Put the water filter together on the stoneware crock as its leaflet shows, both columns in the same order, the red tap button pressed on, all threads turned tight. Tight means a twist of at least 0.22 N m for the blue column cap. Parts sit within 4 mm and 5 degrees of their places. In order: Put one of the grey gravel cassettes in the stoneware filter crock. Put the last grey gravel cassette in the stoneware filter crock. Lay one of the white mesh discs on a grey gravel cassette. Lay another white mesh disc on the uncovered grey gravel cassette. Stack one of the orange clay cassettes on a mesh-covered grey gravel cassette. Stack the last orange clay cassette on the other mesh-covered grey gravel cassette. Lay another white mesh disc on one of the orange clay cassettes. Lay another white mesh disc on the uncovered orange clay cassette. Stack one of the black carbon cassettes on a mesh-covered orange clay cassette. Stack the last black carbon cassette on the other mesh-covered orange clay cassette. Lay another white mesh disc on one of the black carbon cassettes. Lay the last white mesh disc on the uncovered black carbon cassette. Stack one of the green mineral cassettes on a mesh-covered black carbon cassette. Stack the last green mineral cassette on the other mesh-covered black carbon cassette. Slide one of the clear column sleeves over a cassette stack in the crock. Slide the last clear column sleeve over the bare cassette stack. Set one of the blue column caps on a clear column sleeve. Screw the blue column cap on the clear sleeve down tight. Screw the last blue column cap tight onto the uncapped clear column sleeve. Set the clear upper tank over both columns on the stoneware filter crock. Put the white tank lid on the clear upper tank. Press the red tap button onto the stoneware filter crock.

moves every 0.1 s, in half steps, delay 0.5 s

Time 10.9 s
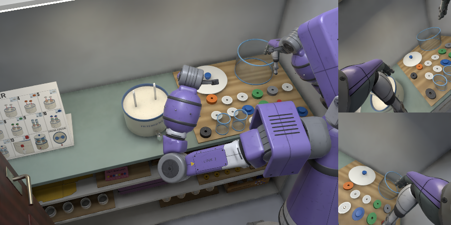C551 R595748520500600500488500599096t515488623i521606624m504606625r487607622e647749469 L510746477501600500512500401096t515512623i521394624m504394625r487393622e496742395

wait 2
Ri501500500r500489501
Ri502500500m501500500r500458494
Rm502500500r502436467
Rm502500500r503448447
Ri501500500r502477457
Rr501496478
Rr500499493
Rr500500495
R504500500
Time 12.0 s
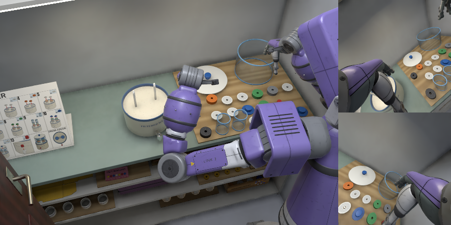C551 R595748520500600500488500599096t515488623i523605624m505606625r488551604e647749469 L510746477501600500512500401096t515512623i521394624m504394625r487393622e496742395

R512500499 B501503502
R519500499500502500500 B502505505
R523500499500504500500 B502507507
R528500499 B502508507
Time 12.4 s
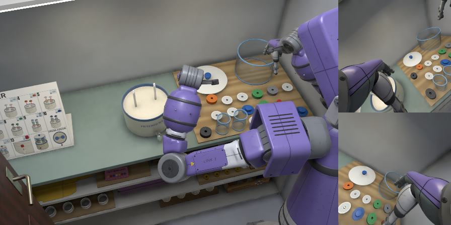C551 R595748520500600500488500599096t515488623i524605624m506606625r490539570e647749469 L510746477501600500512500401096t515512623i521394624m504394625r487393622e496742395

R532500499500502500500e533500506 B503509508
R530500498500504500500e545490513 B503509508
R525500500e543486513 B502507507
R519500499e530490508 B502505504
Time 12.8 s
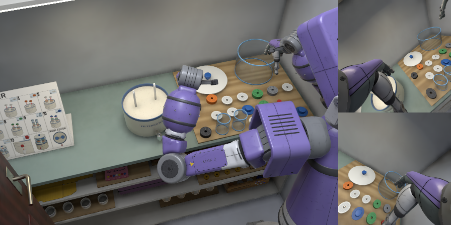C551 R595748520500600500488500599096t515488623i524605624m506606625r490540567e647750470 L507746476501600500513500401096t515512623i521394624m504394625r487393622e494742394

R514500499e516496504 B501503503
hold
hold
hold
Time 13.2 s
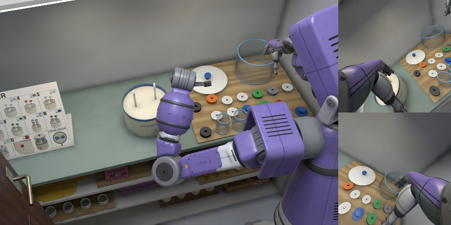C551 R595748520500600500488500599096t515488623i524605624m506606625r490540566e648750472 L502746474501600500515500401096t515512623i521394624m504394625r487393622e491742392

hold
hold
hold
hold
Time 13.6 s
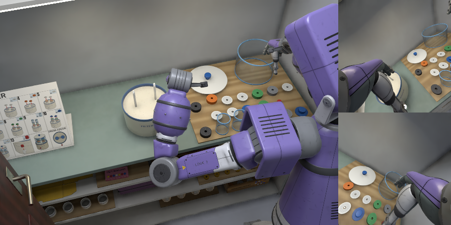C551 R595748520500600500488500599096t515488623i524605624m506606625r490540566e650749474 L500746474501600500516500401096t515512623i521394624m504394625r487393622e489742391

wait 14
B501502502
B502505505
B503510509
B504514513
B506518516
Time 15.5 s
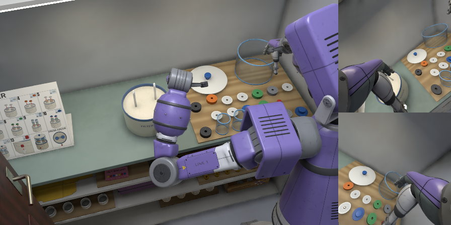C551 R595748520500600500488500599096t515488623i524605624m506606625r490540566e650749474 L500746474501600500516500401096t515512623i521394624m504394625r487393622e489742391

B507521520
B508525523
B508528526
B509531528
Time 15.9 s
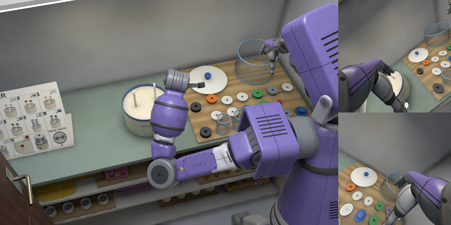C551 R588748520499600500485500599096t515488623i524605624m506606625r490540566e644749476 L494746472501600500519500402096t515512623i521394624m504394625r487393622e485742389

B510534531
B510535532
B511536534
B511537534
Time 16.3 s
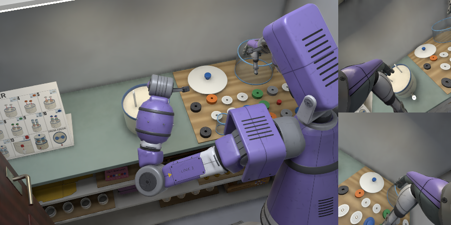C551 R569748520500600500479500598096t515488623i524605624m506606625r490540566e628749479 L478746465501600500525500403096t515512623i521394624m504394625r487393622e475742382

B511538535
B511539536
B512539536
B512538535
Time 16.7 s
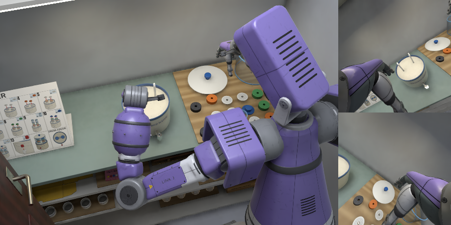C551 R540748517500600500469500595096t515488623i524605624m506606625r490540566e603749483 L456746454501600500535500406096t515512623i521394624m504394625r487393622e461742371

B511537534
B510535532
B510532530
B509530528
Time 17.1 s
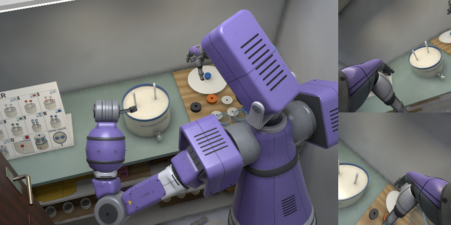C551 R510748511500600500459500591096t515488623i524605624m506606625r490540566e576749483 L432746439501600500544500410096t515512623i521394624m504394625r487393622e446742357

B508528526
B507525523
B507521519
B506516515
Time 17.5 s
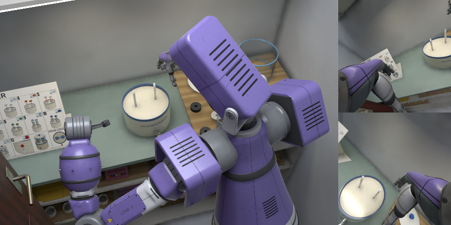C551 R482748503500600500451500587096t515488623i524605624m506606625r490540566e551749482 L413746423501600501553500415096t515512623i521394624m504394625r487393622e435742343

B504512512
B502509508
B501505504
hold
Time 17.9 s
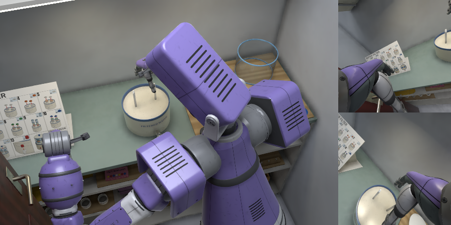C551 R463748495500600500445500583096t515488623i524605624m506606625r490540566e534749479 L399746411501600501559500419096t515512623i521394624m504394625r487393622e427742333

hold
hold
hold
hold
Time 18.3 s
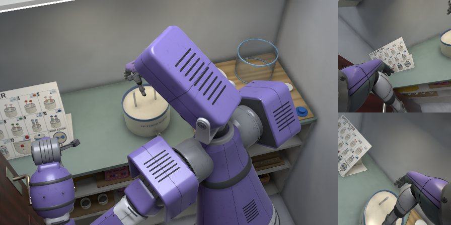C551 R457748492500600500442500582096t515488623i524605624m506606625r490540566e527749477 L395746406501600501561500421096t515512623i521394624m504394625r487393622e425742328

E498500
E485499
E459496
E427493
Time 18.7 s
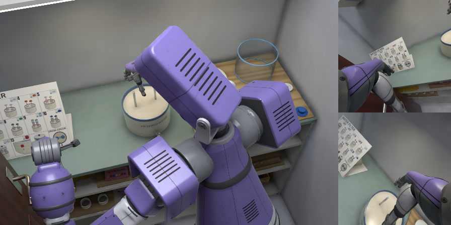C551 R457748492500600500442500582096t515488623i524605624m506606625r490540566e528749477 L395746406501600500561500421096t515512623i521394624m504394625r487393622e425742329

E395489
E370487
E354486
E350485
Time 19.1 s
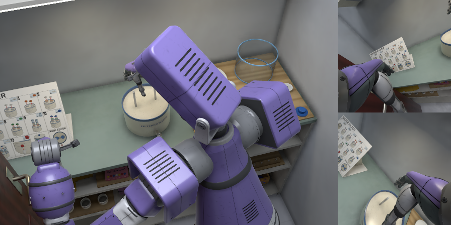C551 R457748492500600500442500582096t515488623i524605624m506606625r490540566e528749477 L395746406501600500561500421096t515512623i521394624m504394625r487393622e425742329

E358486
E375488
E402490
E437494
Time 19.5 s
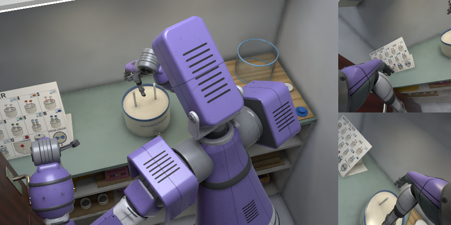C551 R457748492500600500442500582096t515488623i524605624m506606625r490540566e528749477 L395746406501600500561500421096t515512623i521394624m504394625r487393622e425742329

hold
hold
hold
hold
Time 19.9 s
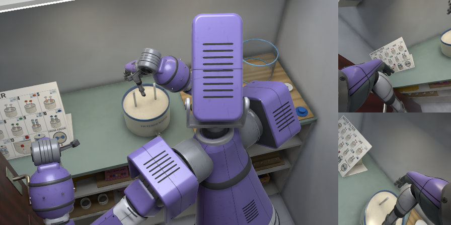C551 R457748492500600500442500582096t515488623i524605624m506606625r490540566e528749477 L395746406501600500561500421096t515512623i521394624m504394625r487393622e425742329

hold
hold
R514502507500502500500t500501500i500497501m500499500e517496512
R535502519500506500500t500506501i500490501m500493500e536494524
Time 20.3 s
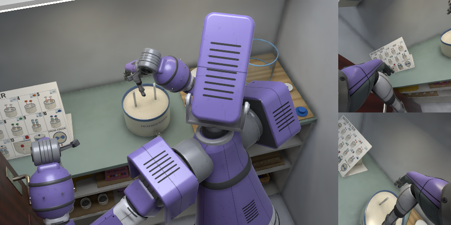C551 R457748492500600500442500582096t515488623i524605624m506606625r490540566e528749477 L395746406501600500561500421096t515512623i521394624m504394625r487393622e425742329

R565504534500510500500t500511501i500486501m500488500e561498531
R591508547500512500500t500514501i500488500m500488500e586502535
R605510556500514500500t500513500i500490500m500488500e605498535
R615510560500516500500t500512500i500491500m500488500e626480538
R617508561500518498500t500506500i500496500m500490500e638464536
R619510561498518499500t500505500i500496500m500495500e633470516
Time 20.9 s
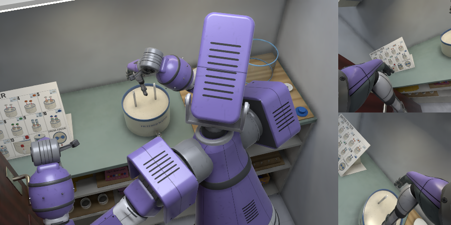C551 R462748495500600500445500583094t515491624i524598626m506602625r490540566e535748482 L395746406501600500561500421096t515512623i521394624m504394625r487393622e425742329

R616510557498518500500t500504500i500499500m500499500r500500499e618484495
R618510555500518500500t500512499i500494499m500496499r500500498
R619510552500516500500t500502500i500499500m500499500r500501500
R620508550500516498500t500498500r500500501
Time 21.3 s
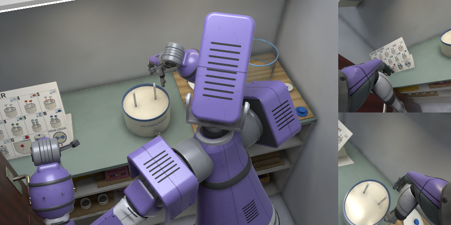C551 R485750507499600501455499589063t515508624i524585626m506586625r490540566e562745490 L395746406501600501561500421096t515512623i521394624m504394625r487393622e425742329

R626510547500518498500r500500501
R625510543500518500500
R620510538500518500500
R613506535500516498500e570480449
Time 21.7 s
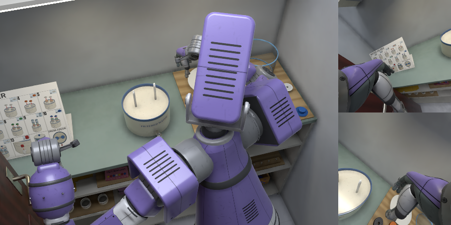C551 R511752519499600500467500594050t515516624i524581625m506582625r490540565e588741487 L395746406501600501561500421096t515512623i521394624m504394625r487393622e425742329

R614508533500516498500e543526445
R622512531500516500500e529550440
R632512527500518498500
R633512524500518498500
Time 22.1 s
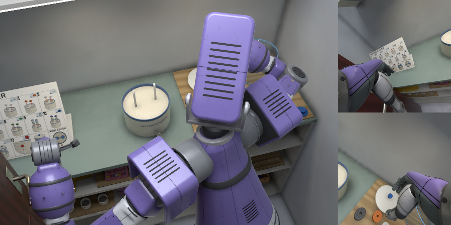C551 R538754529499600500479500598056t515511624i524582626m506582625r490540566e612731477 L395746406501600501561500421096t515512623i521394624m504394625r487393622e425742329

R633512523500518498500
R633514522500520498500
R626526522500518498500
R620542521500516498500
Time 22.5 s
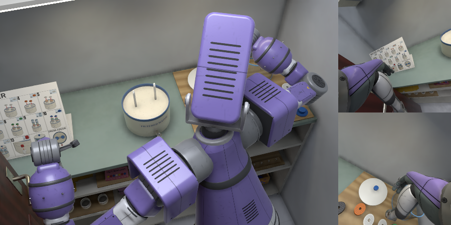C551 R563756536499600500490500600056t515511624i524582626m506582625r490540566e619738465 L395746406501600501561500421096t515512623i521394624m504394625r487393622e425742329

R603570517500514498500
R576600511500512498500
R546622506
R519634502500504498500
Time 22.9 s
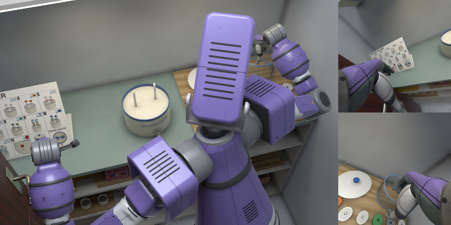C551 R591758541499600500504500600056t515511624i524582626m506582625r490540566e621745456 L395746406501600501561500421096t515512623i521394624m504394625r487393622e425742329

R502632500e480538476
R498626499
R498598499
R494570499
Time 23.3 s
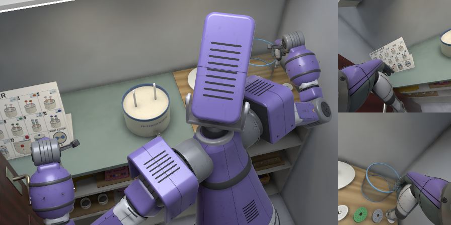C551 R612774544499600500513500599056t515511624i524582626m506582625r490540566e620751450 L395746406501600501561500421096t515512623i521394624m504394625r487393622e425742329

R494538499
hold
hold
hold
